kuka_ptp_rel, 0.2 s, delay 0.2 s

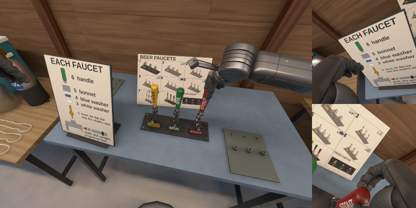R joints 102 64 -94 124 61 -89 84, 440 -288 259, 0 0 -100, 91 -42 0, 25, tips 15 27 124, 24 67 125, 6 66 125, -10 43 56, -22 42 51. L joints 88 61 -36 127 86 -115 57, 341 269 423, 0 0 -100, -100 0 0, 96, tips 15 12 123, 21 -106 124, 4 -106 125, -13 -107 122, -28 -104 102. Torso joints 385. Base. Head -9 45. Camera 71 -13 619, 69 -11 -71, -16 -99 0

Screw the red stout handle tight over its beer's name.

R: PTP_REL {A1 -1.28, A2 5.59, A3 1.46, A4 -0.77, A5 4.45, A6 12.86, A7 -21.79}
R: GRIP(28.5)
R: SET_thumb({thumb_x 0.0, thumb_y -3.3, thumb_z 0.2})
R: SET_index({index_x -0.8, index_y 2.5, index_z 0.1})
R: SET_middle({middle_x -0.1, middle_y 2.3, middle_z 1.0})
